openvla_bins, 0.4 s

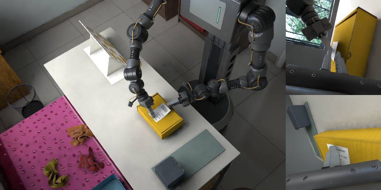R 61 124 1623, 47 84 26, -37 -8 93, 0. L 158 60 1635, -92 38 11, 26 39 88, 12. Base. Camera 1522, -7 -54 -84

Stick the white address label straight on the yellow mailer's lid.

128 128 128 128 128 128 1 107 139 119 158 162 106 0 128 128 128
